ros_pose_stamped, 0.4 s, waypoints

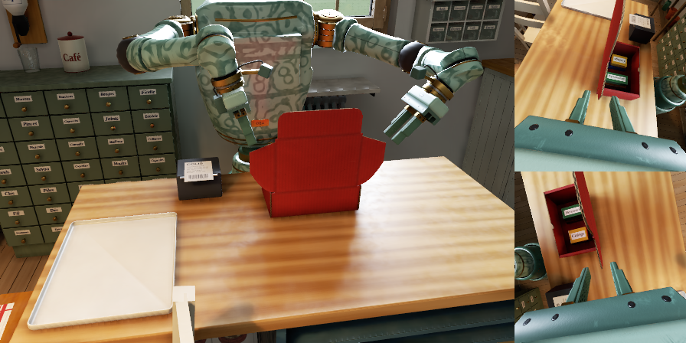R 581 -90 230, 1 31 -95, 100 -1 0, 37. L 589 257 209, -2 -66 -75, -100 3 0, 36. Base. Camera 1466 -201 593, -88 13 -45, 15 99 -2
right_pose: {position: {x: 0.5809, y: -0.0903, z: 0.2305}, orientation: {x: -0.702, y: -0.694, z: -0.115, w: 0.111}}
right_gripper: {position: 0.0366}
left_pose: {position: {x: 0.5890, y: 0.2574, z: 0.2091}, orientation: {x: 0.653, y: -0.670, z: 0.246, w: 0.253}}
left_gripper: {position: 0.0361}
base: {forward: 0.0000, left: 0.0000, turn_left: 0.000}

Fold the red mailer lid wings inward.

right_pose: {position: {x: 0.5806, y: -0.0768, z: 0.1977}, orientation: {x: -0.702, y: -0.694, z: -0.115, w: 0.110}}
right_gripper: {position: 0.0156}
left_pose: {position: {x: 0.5846, y: 0.2323, z: 0.1854}, orientation: {x: 0.652, y: -0.670, z: 0.250, w: 0.255}}
left_gripper: {position: 0.0159}
base: {forward: 0.0001, left: 0.0001, turn_left: 0.000}
